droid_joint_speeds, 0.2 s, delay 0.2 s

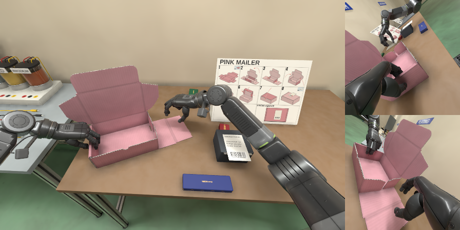R joints 54 22 -44 84 74 -61 -23, 549 -7 94, 8 31 -95, 45 84 31, 47, tips 15 16 124, 23 78 125, 6 78 125, -10 40 66, -21 39 59. L joints 20 58 -11 96 101 -76 -61, 423 320 50, 8 -18 -98, -31 93 -20, 3, tips 16 -43 123, 25 -62 125, 5 -62 124, -10 -44 57, -22 -41 51. Torso joints 308. Base. Head 0 42. Camera 87 0 544, 72 0 -69, 0 -100 0

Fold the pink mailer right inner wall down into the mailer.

[0.06, -0.17, 0.26, -0.99, 0.70, -0.48, -1.53, 0.51, 0.000, 0.000, 0.000, 0.000, 0.000, 0.000, 0.000, 0.000, 0.000, 0.000, 0.000, 0.000, 0.000, 0.000, 0.000, 0.00, 0.00, 0.00, 0.00, 0.00, 0.00, 0.00, 1.00, 0.000, 0.000, 0.000, 0.000, 0.000, 0.000, 0.000, 0.000, 0.000, 0.000, 0.000, 0.000, 0.000, 0.000, 0.000, 0.000, 0.000, 0.000, 0.00, 0.00, 0.00]
